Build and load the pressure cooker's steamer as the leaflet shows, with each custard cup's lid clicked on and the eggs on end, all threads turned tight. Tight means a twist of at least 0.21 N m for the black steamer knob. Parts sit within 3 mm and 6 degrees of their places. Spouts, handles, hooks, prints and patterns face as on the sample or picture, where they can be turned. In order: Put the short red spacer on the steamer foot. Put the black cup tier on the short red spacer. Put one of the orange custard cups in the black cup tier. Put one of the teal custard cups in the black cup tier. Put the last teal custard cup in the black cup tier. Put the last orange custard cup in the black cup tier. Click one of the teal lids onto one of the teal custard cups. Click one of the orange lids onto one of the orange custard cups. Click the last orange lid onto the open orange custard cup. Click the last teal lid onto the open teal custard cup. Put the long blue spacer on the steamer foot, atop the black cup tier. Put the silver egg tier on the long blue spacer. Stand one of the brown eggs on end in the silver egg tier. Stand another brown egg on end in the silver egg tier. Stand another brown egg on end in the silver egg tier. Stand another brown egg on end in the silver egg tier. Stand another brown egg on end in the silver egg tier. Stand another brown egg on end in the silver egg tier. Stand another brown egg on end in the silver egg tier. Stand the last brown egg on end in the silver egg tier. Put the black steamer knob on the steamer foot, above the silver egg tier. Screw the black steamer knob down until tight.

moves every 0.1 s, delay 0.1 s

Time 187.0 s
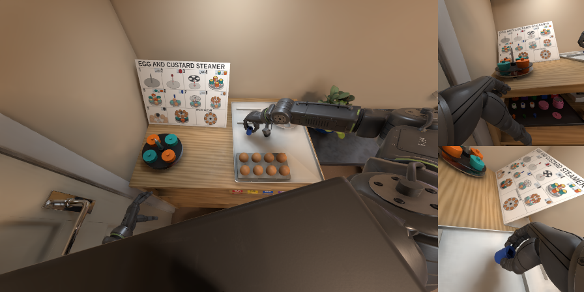C560 R531638352501600500423501564020t513522604i520554605m505556605r492533551l482533546e605568299 L433656270548578540533527409081t513510603i518411604m503410605r489410602l476412586e427596166 E485560

R438482485500486501500r500500498l500501498
R438482485500486501500r500501498
R438482485500486501500t501510498
R437481485500486500500m500495499r500501499l500501499e460504528
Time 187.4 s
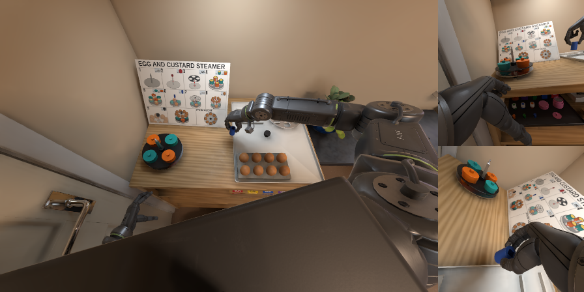C560 R506631346500600500412500548020t513522604i520555605m505556605r492534549l482534544e594571308 L433656270548578540533527409081t513510603i518411604m503410605r489410602l476412586e427596166 E485560

R438481485500486500500m500495498r500501499e457501528
R438481485500486500500l500501499
R438482485500486501500
R438482485501486501500
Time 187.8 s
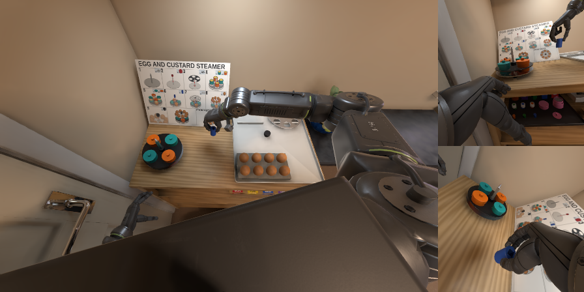C560 R487626342501600499406501534020t513522605i520554605m505556605r492535548l482535543e578572317 L433656270548578540533527409081t513510603i518411604m503410605r489410602l476412586e427596166 E485560

R439482485500487501500t501511497r499501499
R439482485500487500500t501512497i499494499
R439482485500486500500
R438481485501486500500e441492509
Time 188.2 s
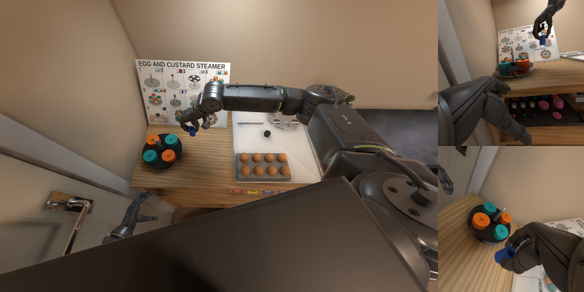C560 R463619336501600499401501516020t513523604i520555606m505556605r491536547l482535543e559572323 L433656270548578540533527409081t513510603i518411604m503410605r489410602l476412586e427596166 E485560

R439482484500486501500e441490505
R443483485500488501500
R450486487500489501500
R460491490501491501500
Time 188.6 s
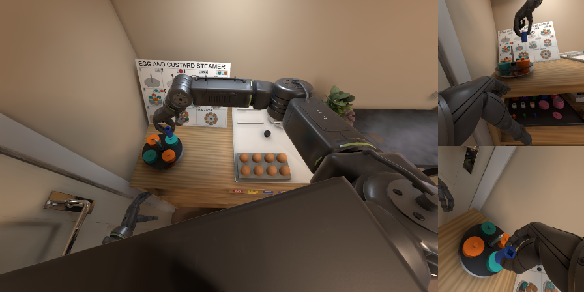C560 R445614332501600499400501502020t513523604i520555606m505556605r491536547l482535543e539568324 L433656270548578540533527409081t513510603i518411604m503410605r489410602l476412586e428596166 E485560

R470496492501493501500
R481500495
R490503497500498501500
R497503499
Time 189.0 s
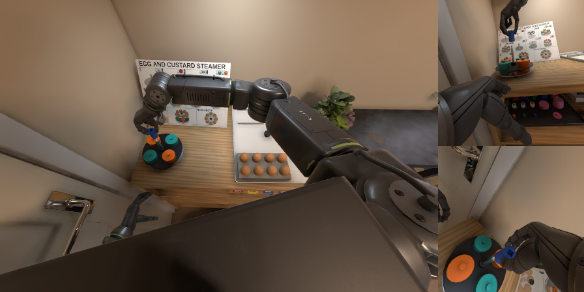C560 R434613330500600500400500494020t513523604i520555606m505556605r491536547l482535543e530569322 L433656270548578540533527409081t513510603i518411604m503410605r489410602l476412586e428596166 E485560

hold
hold
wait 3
R503500499
hold
